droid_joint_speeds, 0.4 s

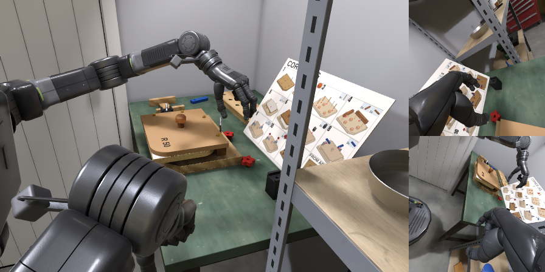R joints 100 79 -68 122 118 -76 -23, 362 -248 144, 0 0 -100, 34 94 0, 35, tips 15 12 124, 15 81 125, 6 43 75, -10 40 67, -21 39 59. L joints 99 38 -71 76 102 -60 -22, 633 121 178, 18 -20 -96, -52 81 -27, 62, tips 15 -8 125, 24 -85 126, 6 -85 125, -10 -40 66, -22 -39 60. Torso joints 207. Base. Camera 342 -542 492, 26 84 -47, 96 -29 1

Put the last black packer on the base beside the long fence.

[0.01, 0.00, 0.01, 0.00, 0.01, -0.01, 0.01, 0.64, 0.000, 0.000, 0.000, 0.000, 0.000, 0.000, 0.000, 0.000, 0.000, 0.000, 0.000, 0.000, 0.000, 0.000, 0.000, 0.03, -0.74, 0.06, -0.87, 0.23, -0.13, -1.02, 0.35, 0.000, 0.000, 0.000, 0.000, 0.000, 0.000, 0.000, 0.000, 0.000, 0.000, 0.000, 0.000, 0.000, 0.000, 0.000, -0.003, 0.000, 0.000, 0.000]
